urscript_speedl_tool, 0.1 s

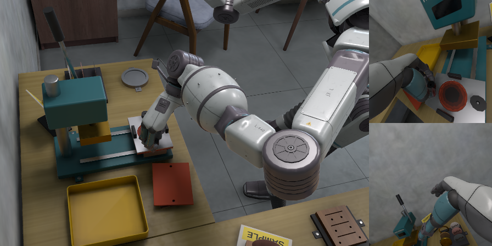R -113 587 1176, -21 41 -89, -96 -25 11, 119, tips 21 -14 152, 30 130 154, 6 130 155. L -9 925 777, 0 100 0, 49 0 87, 20, tips 21 -36 153, 34 -77 155, 9 -76 154. Camera 1017, 7 73 68, 100 -9 0

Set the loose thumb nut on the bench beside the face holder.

speedl(in_tool([0.000, 0.000, -0.001, 0.00, 0.00, 0.00]), a=5) # right
rq_move(0) # right
set_thumb([0.000, 0.000, 0.000]) # right
set_index([0.000, 0.000, 0.000]) # right
set_middle([0.000, 0.000, 0.000]) # right
speedl(in_tool([0.001, -0.001, -0.004, 0.00, 0.00, 0.00]), a=5) # left
rq_move(245) # left
set_thumb([0.000, 0.000, 0.000]) # left
set_index([0.000, 0.000, 0.000]) # left
set_middle([0.000, 0.000, 0.000]) # left
